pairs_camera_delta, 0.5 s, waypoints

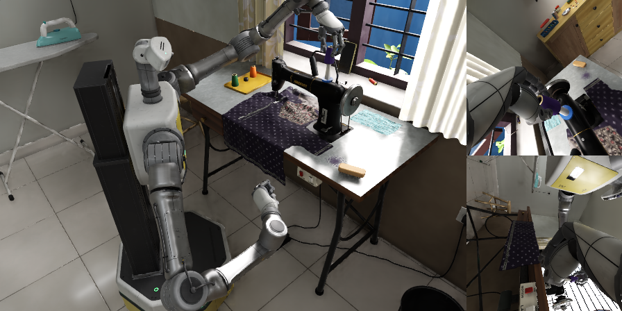R 144 128 1307, 50 -28 82, -72 -66 21, 0, tips 22 48 87, 19 52 135, 6 47 80, -11 44 71. L 378 -407 1370, 14 76 63, -60 -44 67, 26, tips 15 -30 134, 26 -72 136, 7 -73 136, -11 -46 60. Base. Camera 1607, -5 -80 -60

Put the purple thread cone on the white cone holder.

R: position x=+0 y=+0 z=+0 rotation rx=-0.1 ry=+0.0 rz=+0.0 thumb thumb_x=+0 thumb_y=+1 thumb_z=+1 index index_x=-1 index_y=+1 index_z=+0 middle middle_x=+0 middle_y=+0 middle_z=+0 ring ring_x=+0 ring_y=+0 ring_z=+0 | L: position x=+3 y=+41 z=+30 rotation rx=-0.1 ry=+0.0 rz=+0.0 grip=-15 thumb thumb_x=-3 thumb_y=-16 thumb_z=-5 index index_x=-1 index_y=+8 index_z=-2 middle middle_x=+0 middle_y=+7 middle_z=-3 ring ring_x=+0 ring_y=+0 ring_z=+0 | base forward=+0 left=+0 turn_left=+0.0
